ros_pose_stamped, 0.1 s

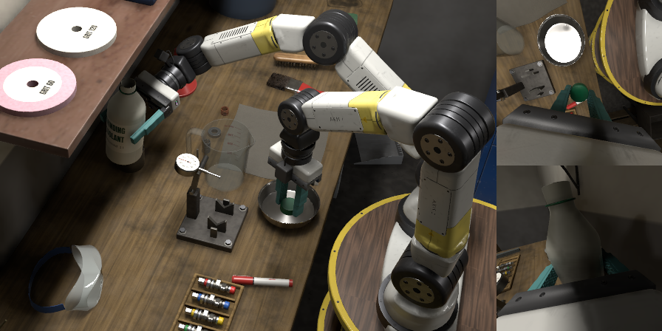R 821 -26 199, 39 89 -26, 92 -37 12, 84. L 397 52 169, 0 0 -100, -88 48 0, 39. Camera 205 1286 1461, 17 -70 -69, -96 -28 6
right_pose: {position: {x: 0.8212, y: -0.0257, z: 0.1991}, orientation: {x: -0.636, y: -0.476, z: -0.528, w: 0.301}}
right_gripper: {position: 0.0842}
left_pose: {position: {x: 0.3971, y: 0.0519, z: 0.1688}, orientation: {x: -0.510, y: 0.860, z: 0.000, w: 0.002}}
left_gripper: {position: 0.0386}

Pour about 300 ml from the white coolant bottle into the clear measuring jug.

right_pose: {position: {x: 0.7989, y: -0.0711, z: 0.1992}, orientation: {x: -0.641, y: -0.467, z: -0.556, w: 0.250}}
right_gripper: {position: 0.0780}
left_pose: {position: {x: 0.3956, y: 0.0490, z: 0.1933}, orientation: {x: -0.576, y: 0.817, z: 0.000, w: 0.002}}
left_gripper: {position: 0.0308}
